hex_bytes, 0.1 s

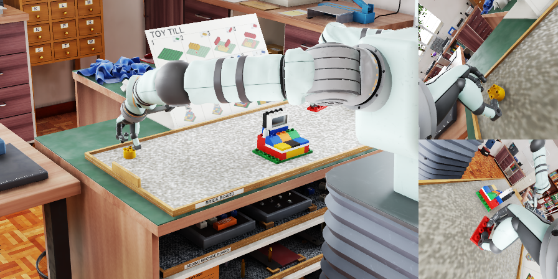R 311 645 1862, 0 100 1, -62 1 -78, 7, tips 14 25 91, 15 51 92, 6 37 55. L -200 689 1653, 0 100 0, 62 0 -79, 29, tips 13 -11 91, 13 -68 91, 6 -36 62. Camera 723, 0 37 93, 100 -1 0

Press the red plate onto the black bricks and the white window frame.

7F99287718007FC860FFF80980F7F4800800800800800800800800800800800800A3A800800800800800800800800800
